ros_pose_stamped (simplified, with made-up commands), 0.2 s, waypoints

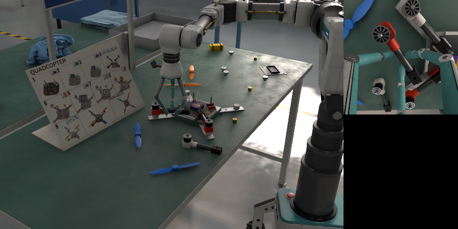R 607 83 73, 0 0 -100, -85 -53 0, 24, tips 0 -20 199, 14 7 197, -16 11 199. Base. Camera 424 1435 817, 12 -87 -49, -99 -13 0
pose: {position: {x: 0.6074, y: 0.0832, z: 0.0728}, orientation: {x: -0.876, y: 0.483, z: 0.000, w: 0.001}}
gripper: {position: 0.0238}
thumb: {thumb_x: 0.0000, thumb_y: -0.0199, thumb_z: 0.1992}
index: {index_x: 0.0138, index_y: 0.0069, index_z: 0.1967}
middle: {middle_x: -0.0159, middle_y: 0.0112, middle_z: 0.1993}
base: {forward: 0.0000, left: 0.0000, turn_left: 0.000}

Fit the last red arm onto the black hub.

pose: {position: {x: 0.6074, y: 0.0833, z: 0.0778}, orientation: {x: -0.876, y: 0.482, z: 0.000, w: 0.001}}
gripper: {position: 0.0089}
thumb: {thumb_x: 0.0000, thumb_y: -0.0181, thumb_z: 0.1987}
index: {index_x: 0.0048, index_y: 0.0023, index_z: 0.1935}
middle: {middle_x: -0.0103, middle_y: 0.0117, middle_z: 0.1979}
base: {forward: 0.0000, left: 0.0001, turn_left: 0.000}
